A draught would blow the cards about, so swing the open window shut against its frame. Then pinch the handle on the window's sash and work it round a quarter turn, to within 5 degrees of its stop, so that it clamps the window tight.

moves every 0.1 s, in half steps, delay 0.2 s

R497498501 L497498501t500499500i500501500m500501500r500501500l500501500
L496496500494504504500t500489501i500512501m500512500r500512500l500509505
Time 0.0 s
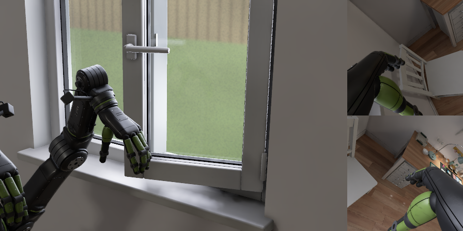C516 R416618488501600500580499440096t515488623i521606624m504606625r487607622l472604602e344624504 L468620550499600500420499560096t515512623i521394624m504394625r487393622l472396602e425630604

L491494500484508512500t500488501i500514501r500512500l500508504
L487490501472514523500t500486501i500513500m500512500r500512500
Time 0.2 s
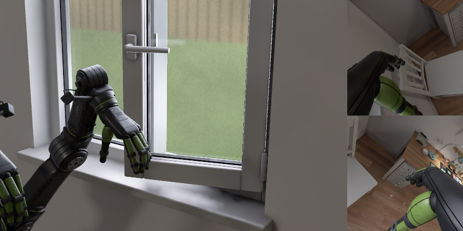C516 R416618488501600500580499440096t515488623i521606624m504606625r487607622l472604602e344624504 L468619550498600499421499561095t515508624i521399625m504397625r487397622l472398604e425630605

L482488501462520531500t500487500i500512500m500512500r500512500l501511503
L479486502456526540500t500488500i500512500m500512500r500512500l500513502
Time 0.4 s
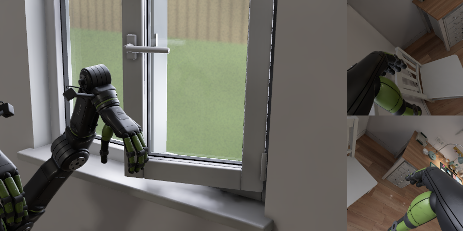C516 R416618488501600500580499440096t515488623i521606624m504606625r487607622l472604602e344624504 L466619550490599489424499565077t515499624i521409625m504406625r488406622l472406607e427631607

L479486502455528548500t500488500i500512500m500512500r500512500l500512501
L480486500457530551500t500489500i500511500m500512500r500512500l500507499
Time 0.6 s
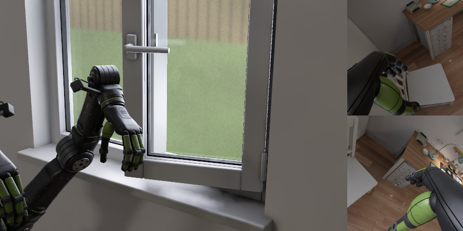C516 R416618488501600500580499440096t515488623i521606624m504606625r487607622l472604602e344624504 L463617549470591472432500574057t515490624i521419625m504416625r488416622l473417610e431634610

L483486499458532554500t500490500i500505500m500510500r500507500l500506499
L484484502460534555500t500498500i500504500m500505500r500505500l500503500
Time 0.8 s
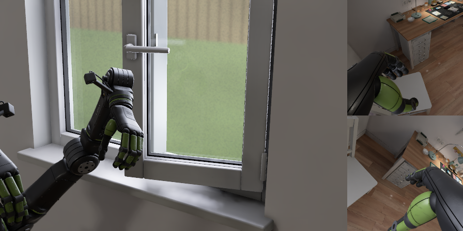C516 R416618488501600500580499440096t515488623i521606624m504606625r487607622l472604602e344624504 L461615549454582465439500579046t515484625i521424625m504422625r488421622l473421610e435637612

L485482504463536554500t500498500m500503500r500503500l500503500
L487480510465536554500t500498500i500503500
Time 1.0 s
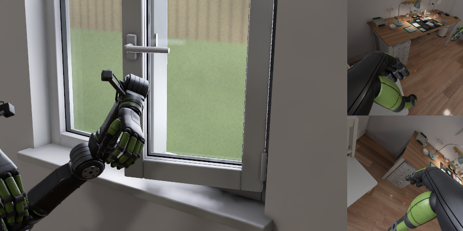C516 R416618488500600500580499440096t515488623i521606624m504606625r487607622l472604602e344624504 L459612549430560461452501588038t515480625i521427625m504427625r488426622l473424609e439642612

L490480513467536555500t501490498i500506499m500503499
L494478519467538555500t500496500i500502500m500501500
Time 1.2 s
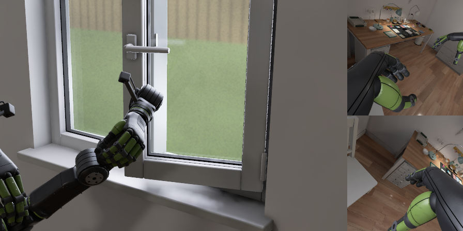C516 R416618488500600500580499440096t515488623i521606624m504606625r487607622l472604602e344624504 L457610550418545464461504592036t515480625i521428625m504428625r488427622l473425609e442647610

L497476523469540554500t500501500i500498500m500499500
L502474529471540555500t499504501
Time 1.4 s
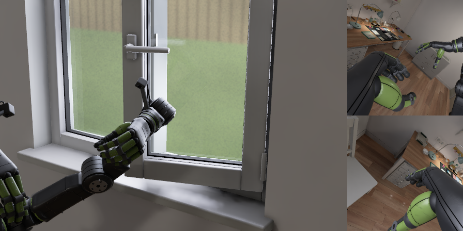C516 R416618488501600500580499440096t515488623i521606624m504606625r487607622l472604602e344624504 L457607553407522472473508596028t516474624i521432625m504429625r488427622l473425609e446653609

L507470534471540555500m500499500
L510468542473540556500
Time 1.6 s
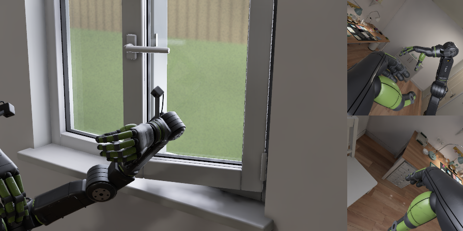C516 R416618488500600500580499440096t515488623i521606624m504606625r487607622l472604602e344624504 L457604556401500485485515598033t515477624i521429625m504428625r488427622l473425609e449659607

L513466545476542555500
L515464550477544556500
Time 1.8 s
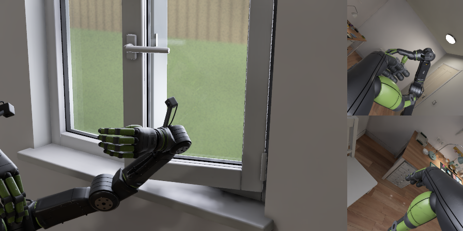C516 R416618488501600500580499440096t515488623i521606624m504606625r487607622l472604602e344624504 L459599561402478501496523597035t515478625i521428625m504428625r488427622l473425609e451666606

L517460551477546556500
L519458555478546554500
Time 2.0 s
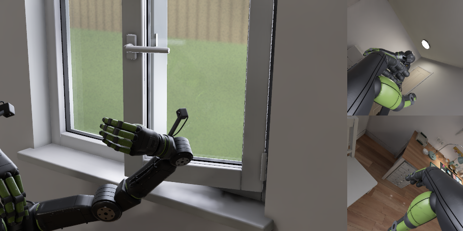C516 R416618488500600500580499440096t515488623i521606624m504606625r487607622l472604602e344624504 L461595568410460519506532595035t515478625i521428625m504428625r488427622l473425609e453674604

L520456557476546553500
L522456558476548553500
